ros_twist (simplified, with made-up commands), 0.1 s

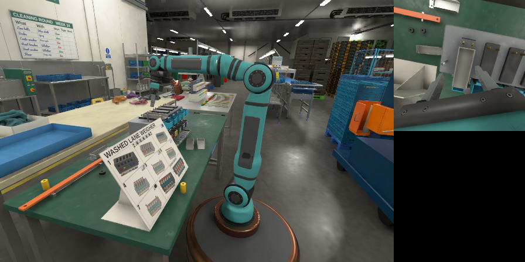R 410 427 300, 2 19 -98, 100 -9 1, 72. Base. Camera -708 437 531, 91 -23 -34, -24 -97 2

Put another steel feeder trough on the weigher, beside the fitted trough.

twist: {linear: {x: -0.078, y: 0.059, z: 0.025}, angular: {x: -0.10, y: -0.04, z: 1.12}}
gripper: {position: 0.072}
cmd_vel: {linear: {x: 0.000, y: 0.000}, angular: {z: 0.00}}
